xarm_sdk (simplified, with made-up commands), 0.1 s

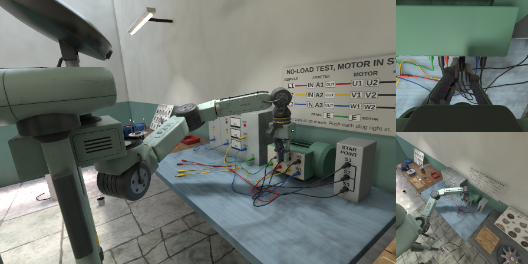R 826 -73 118, 9 0 -100, 1 -100 0, 11. Base. Camera 142 -587 437, 49 84 -23, 85 -51 -8
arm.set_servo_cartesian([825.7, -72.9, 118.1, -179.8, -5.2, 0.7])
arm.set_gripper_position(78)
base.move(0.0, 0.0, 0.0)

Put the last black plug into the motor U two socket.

arm.set_servo_cartesian([836.3, -73.5, 119.1, -179.9, -5.8, 0.7])
arm.set_gripper_position(0)
